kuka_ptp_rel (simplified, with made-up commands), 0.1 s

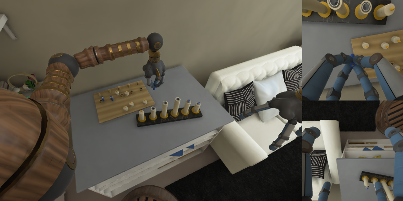R joints 68 98 -93 120 95 -83 -38, 584 -340 279, 1 -1 -100, 0 100 -1, 195, tips 0 -110 179, 109 0 179, 0 109 179, -109 0 179. L joints 48 79 -87 98 79 -94 39, 709 252 197, 0 0 -100, -98 18 0, 8, tips 0 15 178, 14 0 178, 0 -13 178, -13 0 178. Torso joints 386. Base. Head 22 50. Camera 109 28 806, 59 24 -77, 37 -93 0

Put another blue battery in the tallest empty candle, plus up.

L: PTP_REL {A1 -1.48, A2 0.37, A3 0.53, A4 1.24, A5 0.38, A6 -0.74, A7 2.20}
L: GRIP(0.0)
